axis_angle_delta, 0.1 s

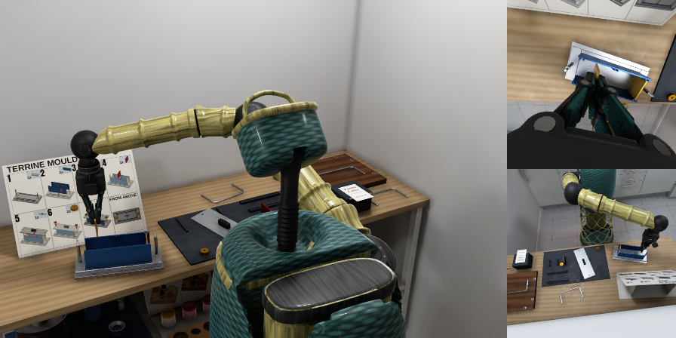R 711 305 179, -1 0 -100, -18 -98 1, 3. Base. Camera -885 509 1073, 82 -38 -43, -41 -91 1

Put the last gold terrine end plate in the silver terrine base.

position: -0.1 2.6 -1.0; rotation: 0.57 -0.40 -0.72 0.8; gripper: 0.0
base: 0.0 0.0 0.0
